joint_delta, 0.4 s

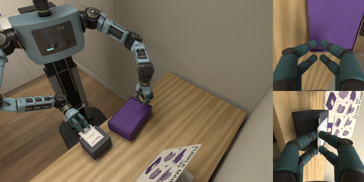R joints 51 38 -112 110 -38 -73 113, 468 -82 78, 93 18 -31, 30 6 95, 0, tips 19 -5 130, 19 7 131, -19 6 131, -19 -6 130. L joints 57 38 -55 79 62 -97 51, 547 253 144, 0 0 -100, -94 -34 0, 4, tips 18 10 131, 19 -10 131, -19 -10 131, -19 11 131. Torso joints 769. Base. Camera 1038 -173 865, -56 43 -70, 61 79 0

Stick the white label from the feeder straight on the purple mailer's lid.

R510513506533513493480500t500509496i500485493m500485493r500514493 L499501500503500500501501t500500500i500499500m500500500r500500500 B500500500
